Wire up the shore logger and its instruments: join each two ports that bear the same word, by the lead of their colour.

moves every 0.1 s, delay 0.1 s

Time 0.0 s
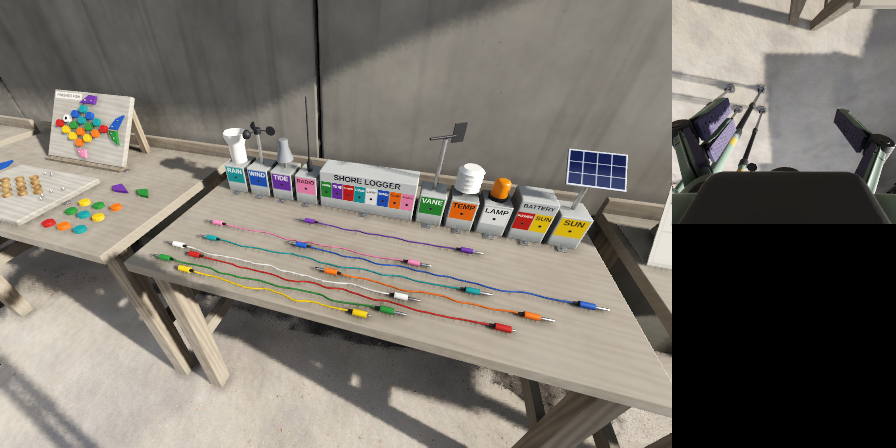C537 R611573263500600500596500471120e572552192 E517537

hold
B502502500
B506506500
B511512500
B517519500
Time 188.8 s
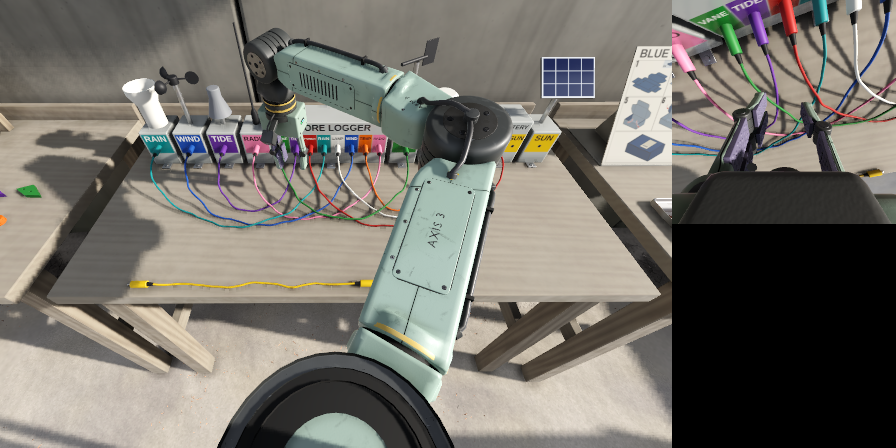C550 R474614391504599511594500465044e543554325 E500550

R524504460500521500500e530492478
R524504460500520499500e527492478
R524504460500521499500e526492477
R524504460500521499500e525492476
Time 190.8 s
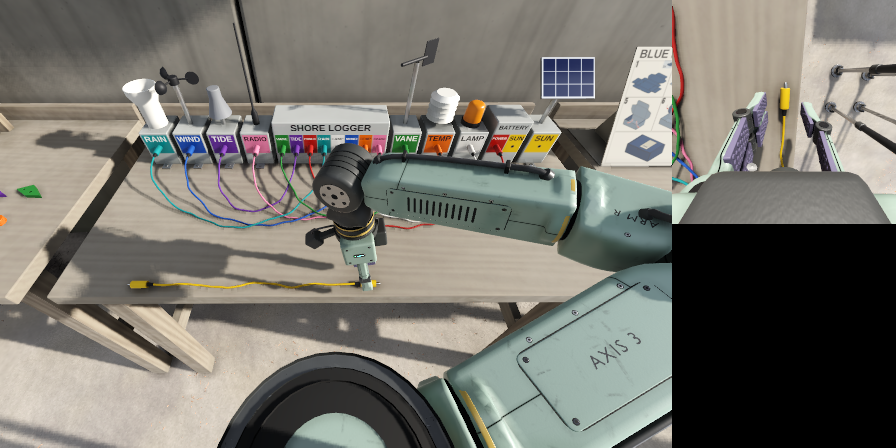C550 R513626326518598501505500400044e580551282 E500550

R499501500500500500479
R499506500501502500500
R499512500501505500500
R499516500500506500500
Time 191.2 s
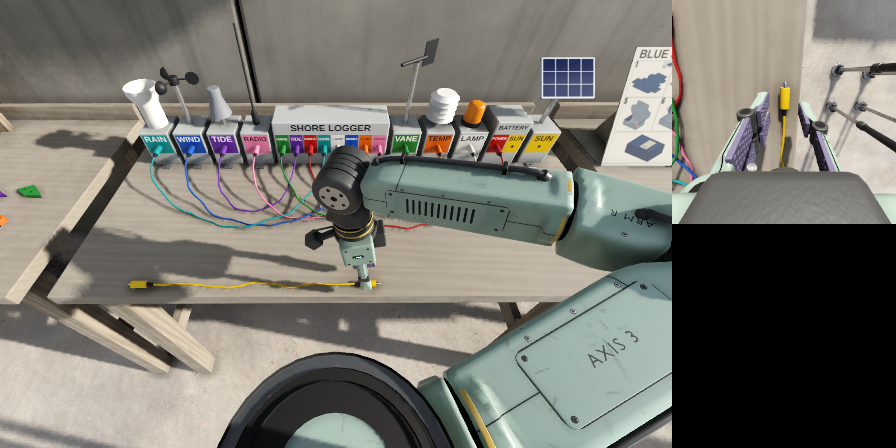C550 R513629326518598501502500400029e580552284 E500550

R499516500500506500500
R499513500
R499510500
R500506500e499500501
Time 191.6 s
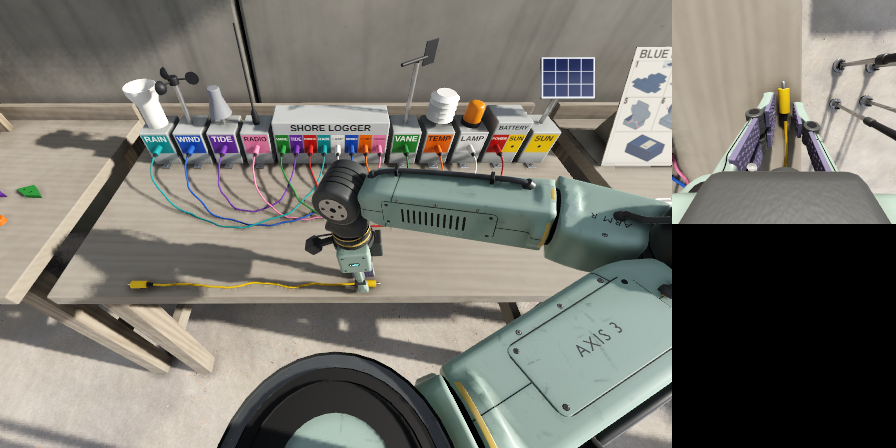C550 R512634326518598500497500400023e580555286 E500550

R501504500
hold
R500502500
hold
R500502500500500500478
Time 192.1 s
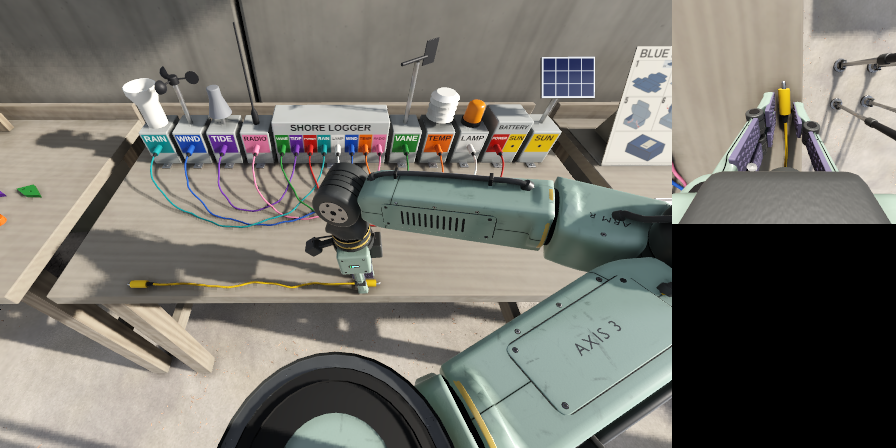C550 R512634326518598500497501400023e579554286 E500550

hold
hold
hold
hold
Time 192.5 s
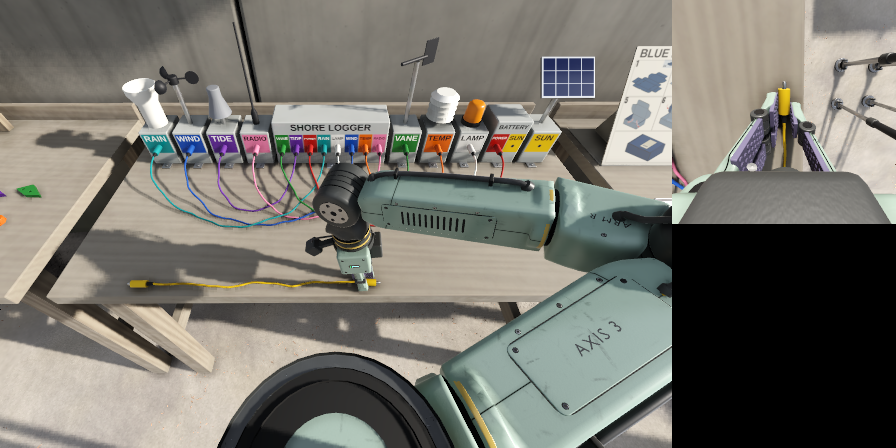C550 R512634326518598501497501400014e579554285 E500550

hold
hold
hold
hold
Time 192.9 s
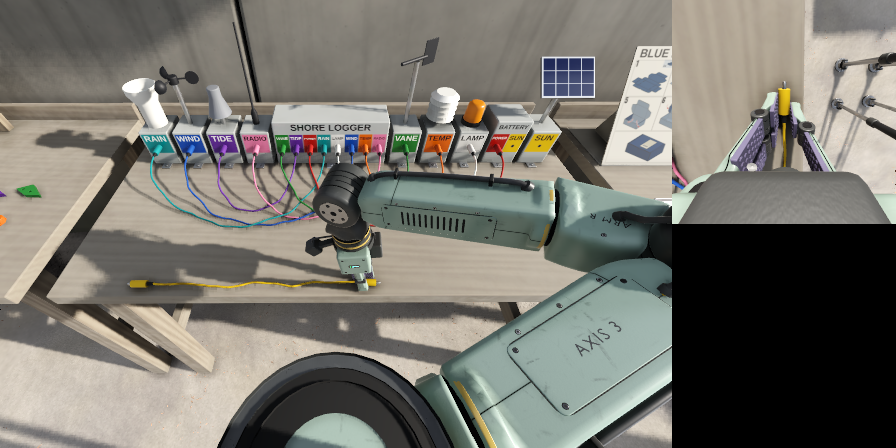C550 R512634326518598501497501400014e579554285 E500550

hold
R500492499499500500500
R500480499
R500467500499500500500
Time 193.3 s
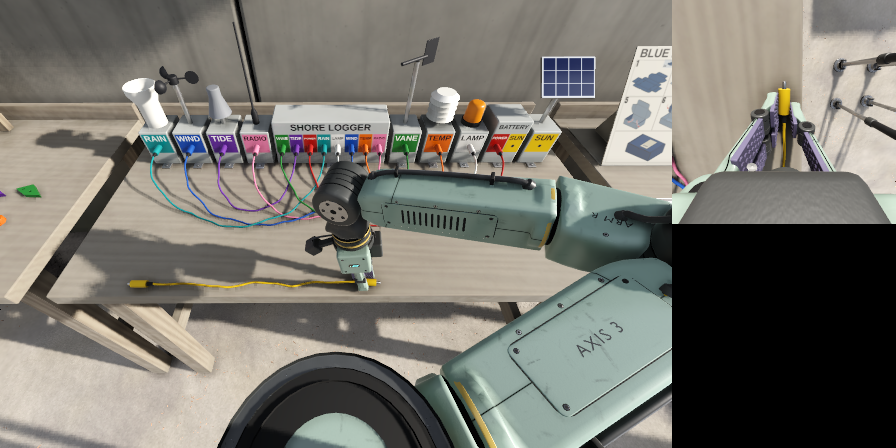C550 R512631326518598500497501400014e579553284 E500550

R500462500498500500500
R500465501e497482494
R501475501
R501486500
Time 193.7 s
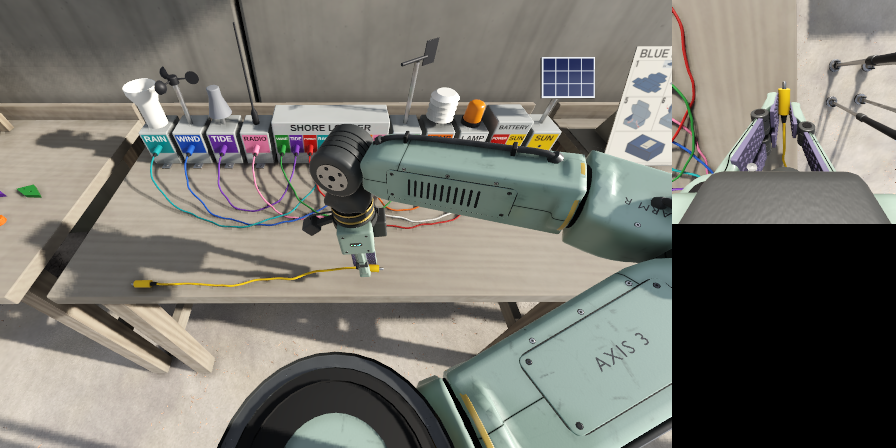C550 R512618326518598499497499400014e579547282 E500550

R500495500
hold
hold
hold
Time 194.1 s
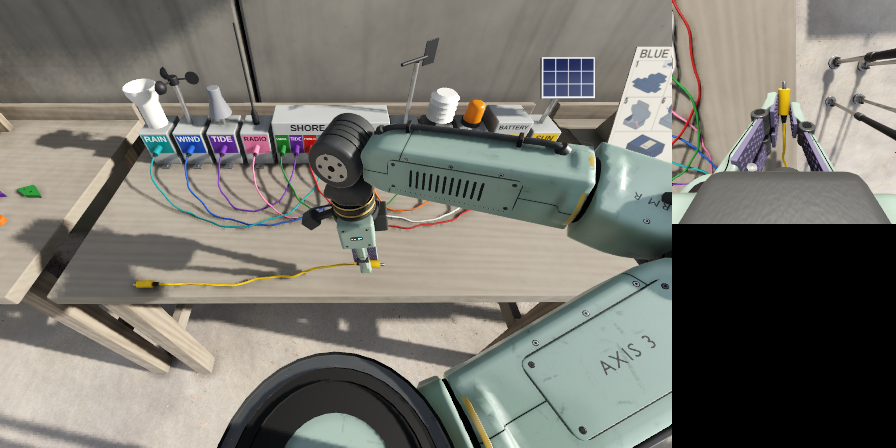C550 R512616326518598498497499400014e579546282 E500550

B501499500
B503495500
B507488500
B511480500
B514474500
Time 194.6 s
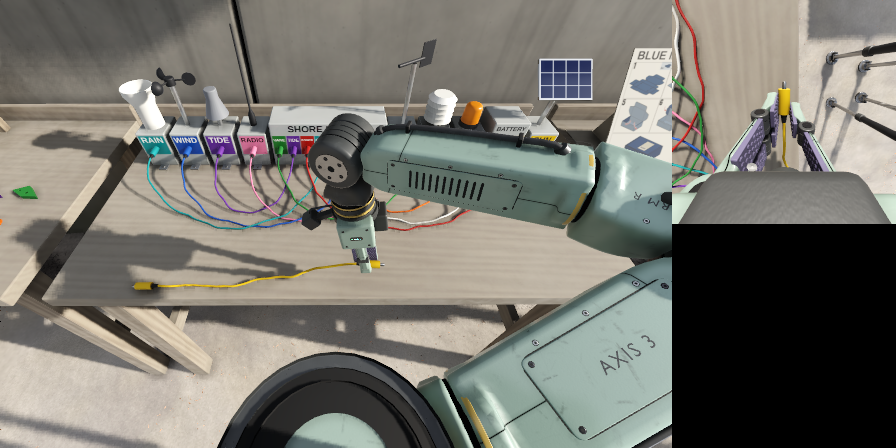C550 R512616326518598499497499400014e579546282 E500550

B518468500
B521463500
B522460499
B523457499
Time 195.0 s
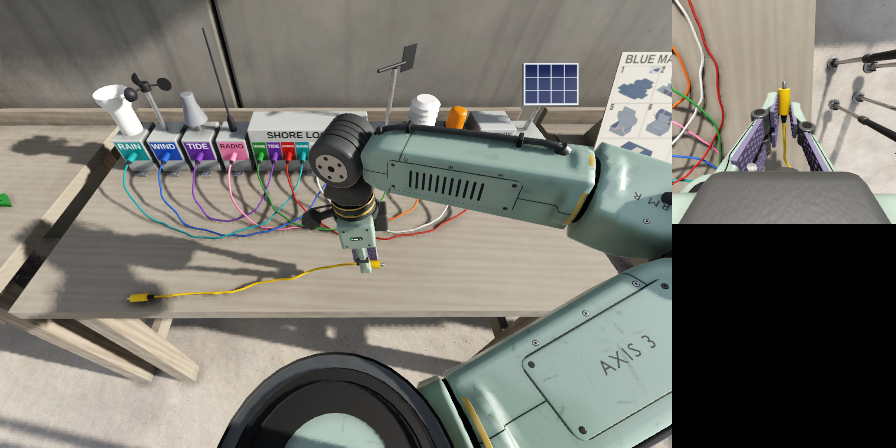C550 R512616326518598498497499400014e579546281 E500550

B523458500
B523459500
B521463500
B519466499
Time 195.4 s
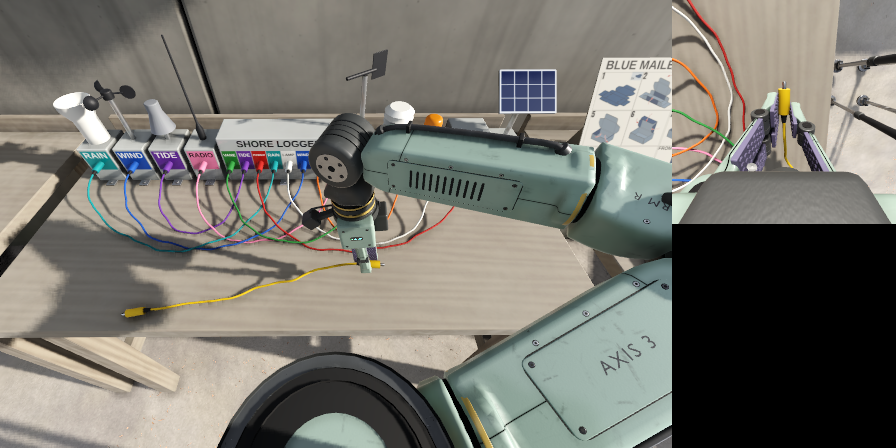C550 R512616326518598498497499400014e579546281 E500550

B516471500
B512477500
B509485500
B504493500
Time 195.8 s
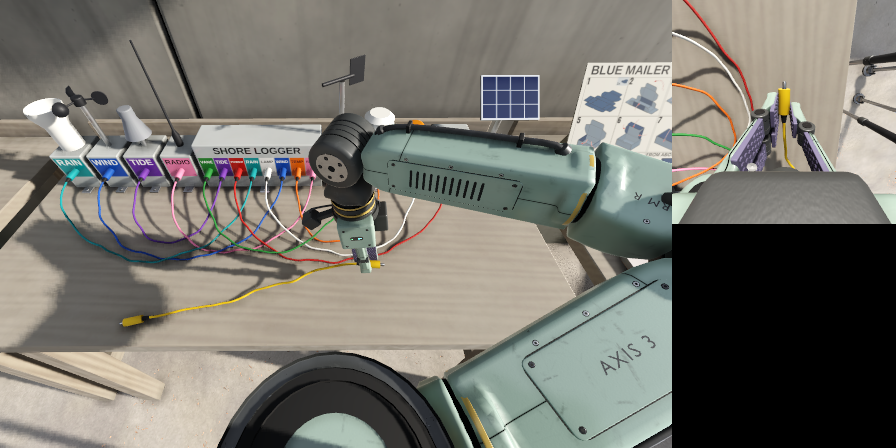C550 R512616326518598498497499400014e578546281 E500550

hold
hold
hold
hold
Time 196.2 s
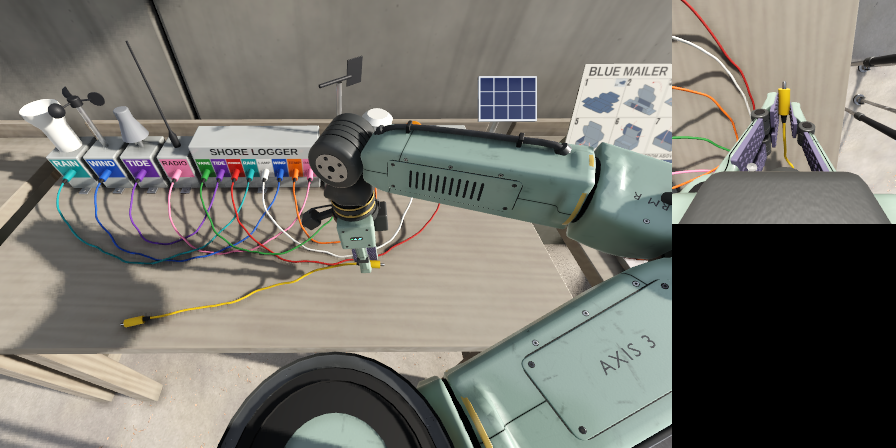C550 R512616326518598498497499400014e579546282 E500550

R509499505500499500500
R518498511500497500500
R527499516500492500500
R532500519500486500500
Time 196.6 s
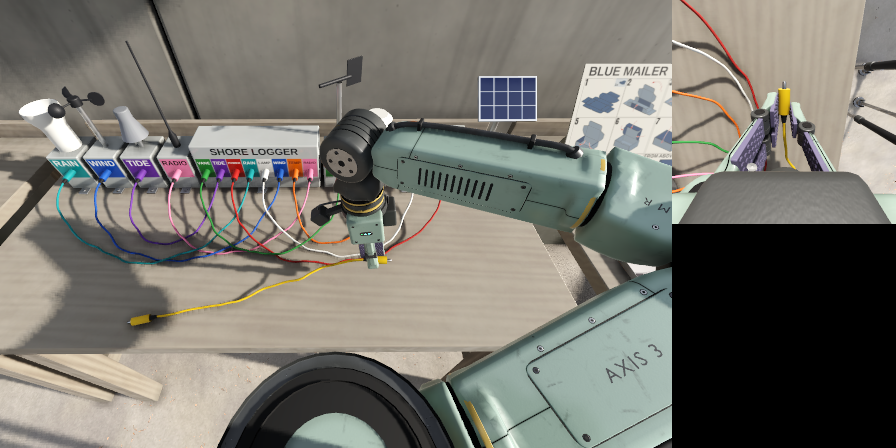C550 R518616330518598499502499400014e581548278 E500550

R536500522500481500500
R538499523501480499500e509511481
R538499523501480499500e507508482
R538499522501479499500e505508485
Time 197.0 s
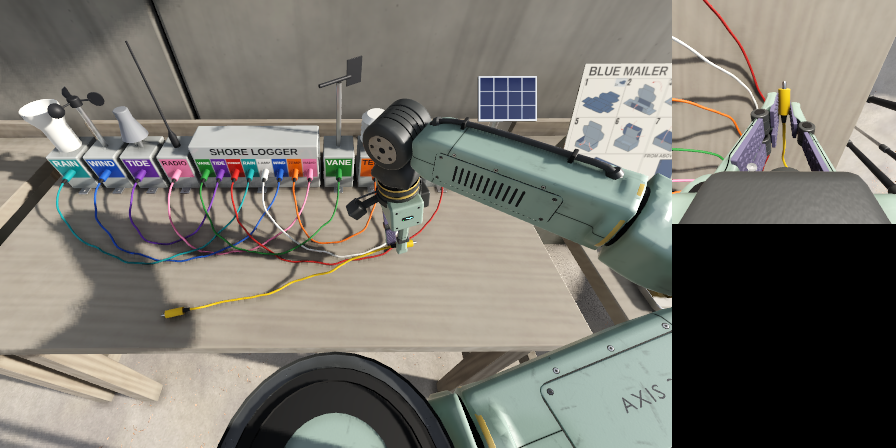C550 R533616339518598504528499404014e584553271 E500550

R537499523500479500500e506510486
R537499523501479500500e505510488
R537500522501479500500e503510492
R537500522501479499500e503509493
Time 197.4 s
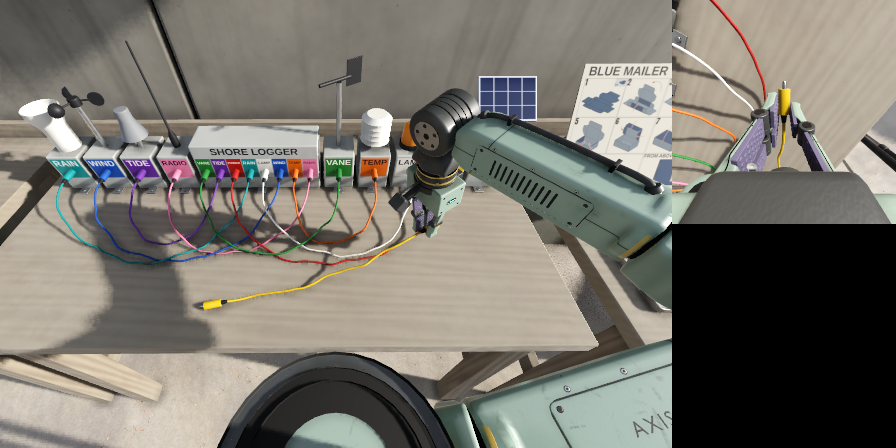C550 R548616349515598509555500416014e586557266 E500550

R537500522500480499500e502508497
R537499523500480500500e502508498
R537499523501479500500
R537499523501479499500
